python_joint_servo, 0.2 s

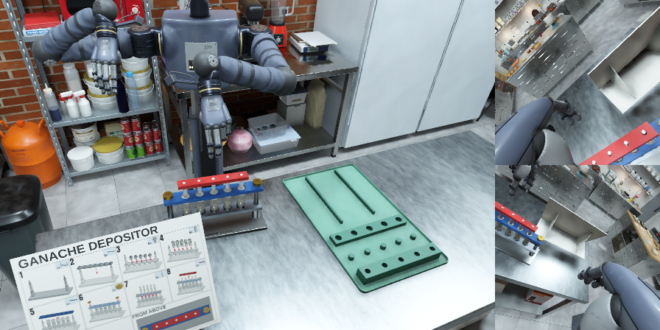R joints 87 73 -43 137 -92 104 -120, 379 -271 401, 0 0 -100, 100 0 0, 96, tips 15 -12 123, 21 106 124, 4 106 125, -13 107 122, -28 104 102. L joints 84 11 -63 78 42 -100 62, 647 27 328, -1 2 -100, -99 -17 0, 73, tips 15 -3 125, 24 -90 125, 6 -91 125, -10 -40 66, -22 -39 59. Torso joints 828. Base. Camera 1513 35 914, -79 9 -60, 9 100 2
right.servo_j([1.518, 1.268, -0.755, 2.395, -1.601, 1.807, -2.100])
right.gripper.move(0.096)
right.move_thumb(0.015, -0.012, 0.123)
right.move_index(0.021, 0.106, 0.124)
right.move_middle(0.004, 0.106, 0.125)
right.move_ring(-0.013, 0.107, 0.122)
right.move_little(-0.028, 0.104, 0.102)
left.servo_j([1.466, 0.185, -1.100, 1.359, 0.733, -1.745, 1.079])
left.gripper.move(0.073)
left.move_thumb(0.015, -0.003, 0.125)
left.move_index(0.024, -0.090, 0.125)
left.move_middle(0.006, -0.091, 0.125)
left.move_ring(-0.010, -0.040, 0.066)
left.move_little(-0.022, -0.039, 0.059)
torso.move(0.828)
base.move(0.000, 0.000, 0.000)

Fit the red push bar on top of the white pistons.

finish()
